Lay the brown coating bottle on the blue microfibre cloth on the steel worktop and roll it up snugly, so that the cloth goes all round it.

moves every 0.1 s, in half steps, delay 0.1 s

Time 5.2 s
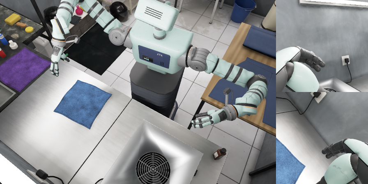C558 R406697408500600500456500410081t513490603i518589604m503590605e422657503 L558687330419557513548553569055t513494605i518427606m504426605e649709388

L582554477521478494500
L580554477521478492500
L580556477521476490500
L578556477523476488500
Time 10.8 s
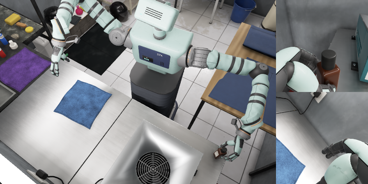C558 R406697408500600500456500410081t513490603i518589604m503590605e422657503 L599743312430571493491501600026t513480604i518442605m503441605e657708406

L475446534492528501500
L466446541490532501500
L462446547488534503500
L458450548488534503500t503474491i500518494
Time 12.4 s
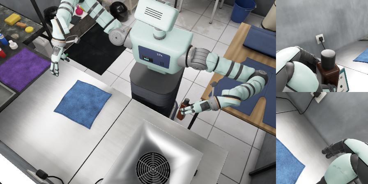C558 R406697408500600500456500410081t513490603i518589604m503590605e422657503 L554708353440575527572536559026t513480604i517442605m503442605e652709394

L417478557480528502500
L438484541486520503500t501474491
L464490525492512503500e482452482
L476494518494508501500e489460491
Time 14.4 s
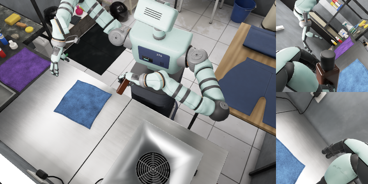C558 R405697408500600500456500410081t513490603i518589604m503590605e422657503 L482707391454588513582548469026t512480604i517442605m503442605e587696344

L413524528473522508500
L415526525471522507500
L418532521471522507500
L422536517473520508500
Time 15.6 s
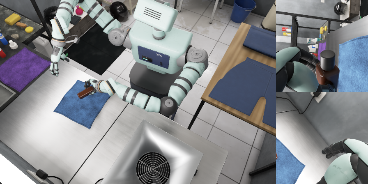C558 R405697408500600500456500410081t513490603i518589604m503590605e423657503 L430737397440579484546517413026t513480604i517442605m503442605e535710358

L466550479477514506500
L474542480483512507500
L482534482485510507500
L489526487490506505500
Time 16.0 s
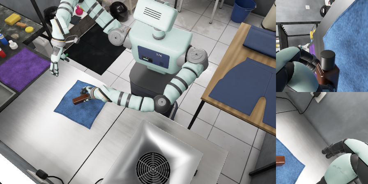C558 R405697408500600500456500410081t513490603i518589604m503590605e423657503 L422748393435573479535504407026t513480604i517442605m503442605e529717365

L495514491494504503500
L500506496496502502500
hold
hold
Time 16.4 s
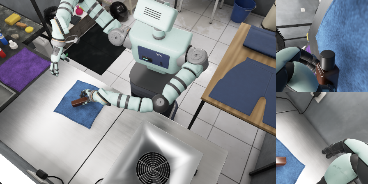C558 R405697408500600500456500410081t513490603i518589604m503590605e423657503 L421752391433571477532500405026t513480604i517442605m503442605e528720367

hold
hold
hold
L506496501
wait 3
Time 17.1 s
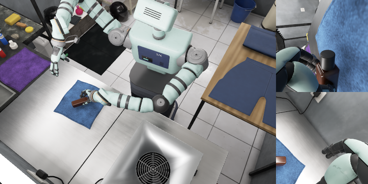C558 R405697408500600500456500410081t513490603i518589604m503590605e423657503 L421752391433571477533500405026t513480604i517442605m503442605e528720367

L504498500
L504502500
L504504502
L504506502
L504506502
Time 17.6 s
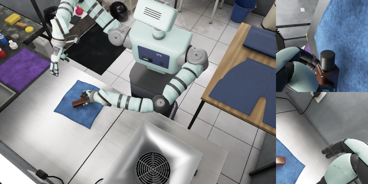C558 R405697408500600500456500410081t513490603i518589604m503590605e423657503 L421753391433571477533500405026t513480604i517442605m503442605e528721367

L504506502
L504506502
L504506502
L502506502
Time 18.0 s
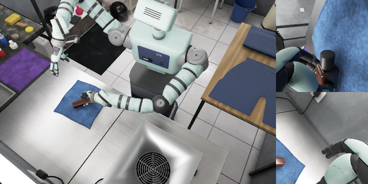C558 R405697408500600500456500410081t513490603i518589604m503590605e423657503 L421755391433571477532500405026t513480604i517442605m503442605e528722368

L502506500
L504506502
L504506502
L502494500
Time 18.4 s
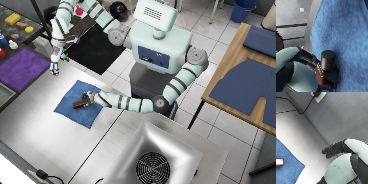C558 R405697408500600500456500410081t513490603i518589604m503590605e423657503 L421757391433571477533500405026t512480604i516442605m503441605e528723368

hold
L502496500
hold
hold
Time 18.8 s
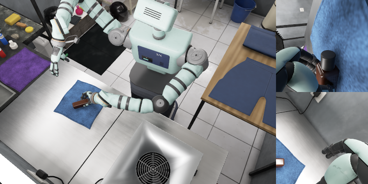C558 R405697408500600500456500410081t513490603i518589604m503590605e422657503 L421757391433571477533500405026t511480604i517442605m503441605e528723368

hold
Lt503480494i501514496m500507497
Lt501493499i500505499m500503499
Lt500501500i499500500m500499500
Lt500501500i499498500
Lt500501500i500498500m500498500
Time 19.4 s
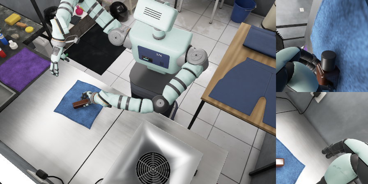C558 R405697408500600500456500410081t513490603i518589604m503590605e423657503 L421757391433571477533500405028t512482605i517441605m503441605e528723368

Lt500501500i500498500m500497500
Lt500506499i500495500m500494500
Lt501508499i500493500m500493500
Lt501505500i501495500m500496500
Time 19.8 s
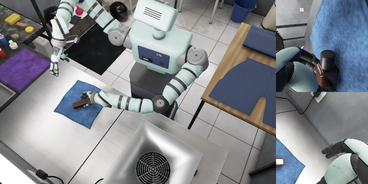C558 R405697408500600500456500410081t513490603i518589604m503590605e423657503 L421757391433571477533500405033t512484605i517439605m503438605e528723368

Lt501501500
R504498502t500502501i500498501m500497500
R506508501498496498500t500508501i500492501m500492500 L504490500
R510522501499490494500t500511501i500489501m500488500 L504482500
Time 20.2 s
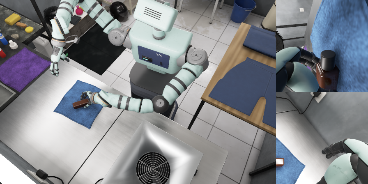C558 R405697408500600500456500410081t513490603i518589604m503589605e423657503 L421757391433571477533500405044t512489604i517433605m503433605e528723368

R512542503499482490500t500513500i500488500m500488500 L504468500
R513560507497476488500t500511500i500489500m500488500 L506454499500498500500
R511570513495470488500t500508500i500495500 L517440489502496500500
R506574521497468492500t500510500i500494500 L530428481502492500500
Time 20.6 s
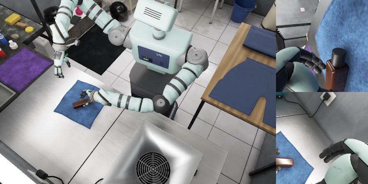C558 R407706409507600499468501405057t513504604i518574605m503574605e419662505 L421751391433571477533500406043t512489604i517433605m503433605e529720367

R504576526498466496500t500503500i500499500 L545422470502488500500
R501578530498466500500t500502500i500499500m500499500 L556422461504486500500
R501582534498466504500t501513498i500491499m500494499 L562426453504486500500
R499584536499466506500t500501500i500498500m500498500 L567434450504486500500e562458457
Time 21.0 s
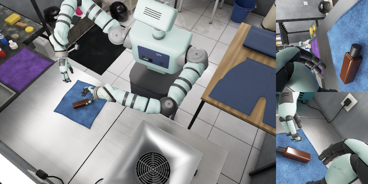C558 R408724414512599499493500400047t513511605i518570606m503570605e418666508 L430735384435571472541502409043t512489604i517433605m503433605e537711358

R499582536499466508500t500505500i500496500m500497500 L571438448504486500500
R501578534499470510500t499494500i500502500m500501500 L573442446504488498500
R503566528499476510500 L575446444504486498500
R504554522499480510500 L577448445504486500500
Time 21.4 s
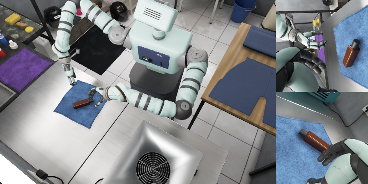C558 R407741420508600500515499401037t513516604i518565605m504567605e416670508 L443723374438571468549504413043t513489604i517433605m503433605e552702349

R504544518499484508500t500498500 L577448445504486500500
R505536516501488506500 L577450443504486500500
R503526512501492506500 L577452443504486498500
R503516506500494504500 L577452445504484498500
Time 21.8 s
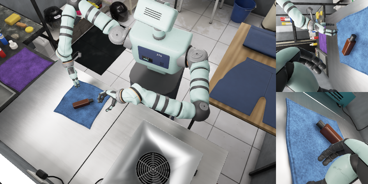C558 R407754425502600500530499405043t512512604i518567605m503568605e414672507 L462711360441572463559507420043t513489604i517433605m503433605e569696345

R504506504 L577450445502484500500
L577448445502484500500
L577446445504484500500e567470510
L575446446504484498500
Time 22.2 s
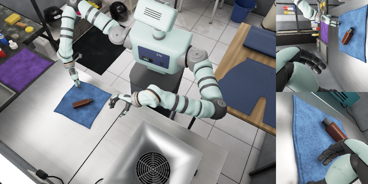C558 R407757426500600500532500405043t512511604i518567605m503568605e413673506 L478700347446573458568509428043t513489604i517433605m503433605e585691345

L571446450504482498500
L564450456504484500500
L549460468502488500500
L532472481500492500500
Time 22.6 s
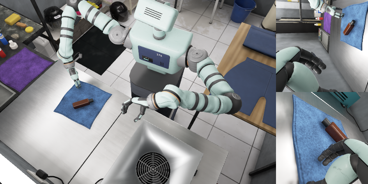C558 R407757426500600500532500405043t512511604i518567605m503568605e413673506 L494689336452575454577511437043t513489604i517433605m503433605e598685348

L515486491
L504494498500498500500
hold
L502498502
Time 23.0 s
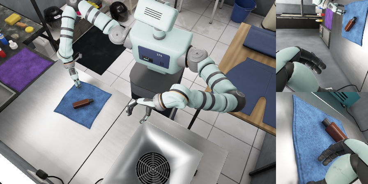C558 R407757426500600500532500405043t512511604i518567605m503568605e413673506 L498686333454575453579511440043t513489604i517433605m503433605e600684349

hold
hold
R502494502 L504498502
R504492502 L504500502
R504494502
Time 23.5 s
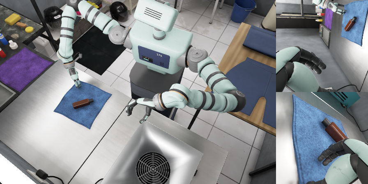C558 R407757426500600500532500405043t512511604i518567605m503568605e413673507 L498686333454575453579511440043t513489604i517433605m503433605e600684349

hold
hold
R502504500
R500516496
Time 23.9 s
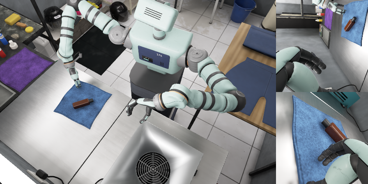C558 R408756426500600500532500405043t512511604i518567605m503568605e413673507 L498686333454575453579511440043t513489604i517433605m503433605e601684349

R498522496
R500512498
R502500502
Rm500500501
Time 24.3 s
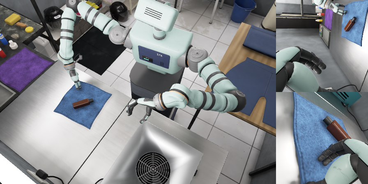C558 R407759425500600500532500405044t513511604i518566605m504567605e412674505 L498686333454575453579511440043t513489604i517433605m503433605e601684349

R502500500t500501500
R502500498t501510500i500494500m500498500
R502502496t501519497i500488498m500495499
R504502496t502526494i500484497m500492498
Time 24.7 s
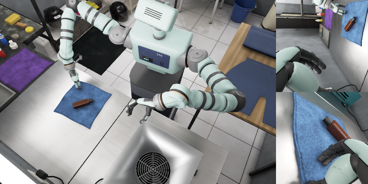C558 R407759425500600500532500405037t513515604i518564605m504565605e412675505 L498686333454575453579511440043t513489604i517433605m503433605e601684349

R504502496t502521494i500485497m500491499
R502500496t501514495i499489497m500492499
R502498498t501508498i499491498m500493500
R504500498
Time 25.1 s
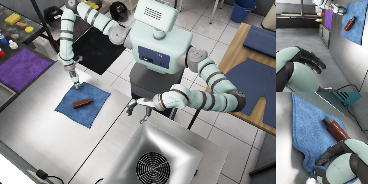C558 R408760423500600500532500405005t514536599i517551603m504555603e411675504 L498686333454575453579511440043t513489604i517433605m503433605e601684349

R504502496t501508497i500490497m500495499
R504502496t501509497i500490497m500496499
R502502496t501511496i500489496m500496499
R502502496
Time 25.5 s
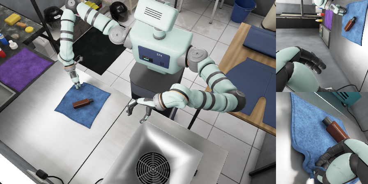C558 R408760423500600500532500405002t514536600i517550603m504550603e410676504 L498686333454575453579511440043t513489604i517433605m503433605e601684349

R504502496t501512495i500488496m500496499
R505502494
Rt501513495
Ri498488496m500496500
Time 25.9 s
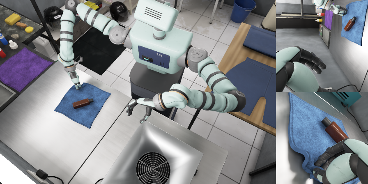C558 R409760421500600500532500405001t515536601i519549604m503549603e410676503 L498686333454575453579511440043t513489604i517433605m503433605e601684349

hold
Rt501515494i499487495m500496499
Ri500486494m500496498
Rt502516493
Rt501516493m501495498
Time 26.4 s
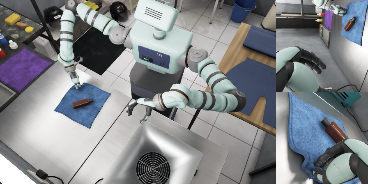C558 R409759421500600500532500405000t514536602i518549604m503548603e410676503 L498686333454575453579511440043t513489604i517433605m503433605e601684349

hold
hold
R504490498
R507478493
R510460481i497485494
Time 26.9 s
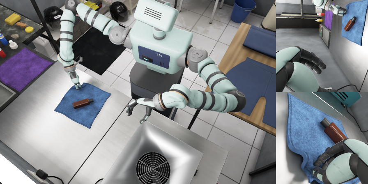C558 R409758421500600500532500405000t515536602i519549605m504547603e410676503 L498686333454575453579511440043t513489604i517433605m503433605e601684349

R513442469
R518434459502498500500
R520436452t502517492
R521444444
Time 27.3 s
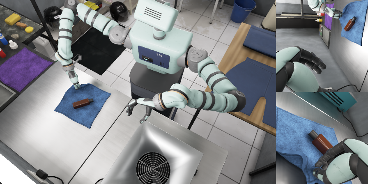C558 R412746413500600501533501406000t513536602i516549605m504547603e410676502 L498686333454575453579511440043t513489604i517433605m503433605e601684349

R524454438
R526466434i500484493
R526478430
R529494428
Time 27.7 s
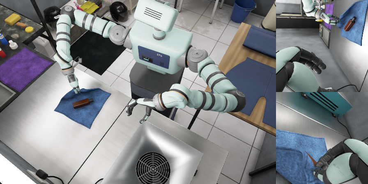C558 R416738399500600501533501406000t513536602i515549605m504547603e404682493 L498686333454575453579511440043t513489604i517433605m503433605e601684349

R528510432
R523524440
R521538450m500495498
R518546461
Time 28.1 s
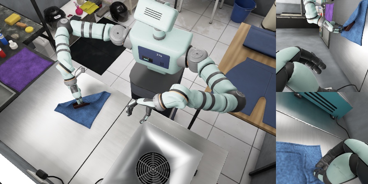C558 R421741385500600501533501406000t512536602i514549605m504547603e399691478 L498686333454575453579511440043t513489604i517433605m503433605e601684349

R512548473
R507544487
R505536494t503516493i502485494m500496499
R505522494t502504499i503495499m500505502
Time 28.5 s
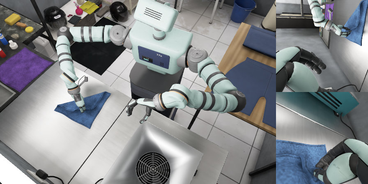C558 R424752378500600501533501406000t512536602i514549605m503547603e398698471 L498686333454575453579511440043t513489604i517433605m503433605e601684349

R505510492t501480504i502517502m500517503e499504488
R505502490t500464503i502530501m500533502
R507496487t500462500i501531499m500528500
R507486487t500476498i501519498
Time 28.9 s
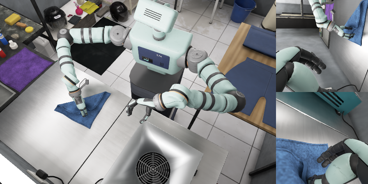C558 R424755376500600501533501406046t513512606i517570607m503571607e398700468 L498686333454575453579511440043t513489604i517433605m503433605e601684349

R507478489t500488498m501507499
R505470490t499493499
R505464494t500497499
R502464504t500501500
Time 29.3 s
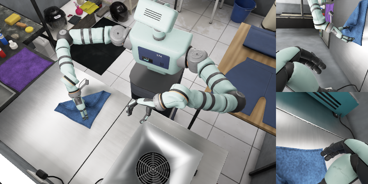C558 R425750373500600501533501406076t513494604i518583605m504582606e398699465 L498686333454575453579511440043t513489604i517433605m503433605e601684349

R497468516
R492472527498500500500
R489476537
R488486545496500500500
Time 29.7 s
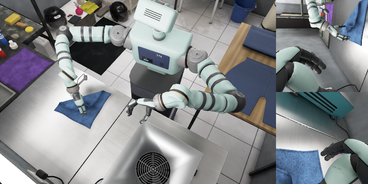C558 R424744377500600500533500406074t513496604i518583605m504582606e398696469 L498686333454575453579511440043t513489604i517433605m503433605e601684349

R486498549494500497500
R486504547492500497500
R486506545492500497500
R489506535494500497500
